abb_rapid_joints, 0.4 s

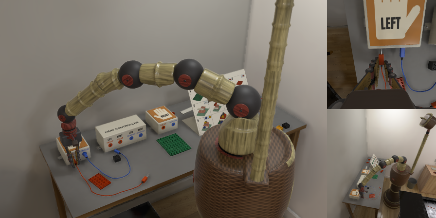R joints 9 68 20 44 0 48 41, 795 -122 54, 0 0 -100, -77 -64 0, 15. Torso joints 400. Base. Camera 137 1182 1207, 14 -84 -52, -99 -16 0
MoveAbsJ [9.1,68.1,19.7,43.9,0.1,48.1,41.2], vmax, fine, tool0;
g_MoveTo 14.6;
Set_torso [399.6];
Set_base [0.0,0.0,0.0];

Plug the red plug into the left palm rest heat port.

MoveAbsJ [9.3,68.7,19.2,43.2,0.1,48.7,41.1], vmax, fine, tool0;
g_MoveTo 0.0;
Set_base [0.0,-0.1,0.0];
